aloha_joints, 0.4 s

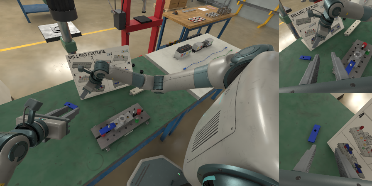R joints 40 10 -39 90 -158 84 21, 739 -41 969, 49 18 -85, 35 -94 0, 56. L joints 55 59 -61 124 -101 46 -6, 569 136 1142, 35 -71 -61, -90 -44 0, 35. Torso joints 875. Camera 220 255 1603, 29 -60 -75, -84 -54 10
[0.958, 1.029, -1.058, 2.172, -1.756, 0.802, -0.106, 0.27, 0.696, 0.174, -0.687, 1.563, -2.758, 1.470, 0.361, 0.44, 0.875]

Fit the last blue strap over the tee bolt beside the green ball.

[1.014, 1.051, -1.003, 2.244, -1.953, 0.906, 0.260, 0.27, 0.917, 0.040, -0.957, 1.152, -2.675, 1.354, 0.637, 0.41, 0.874]
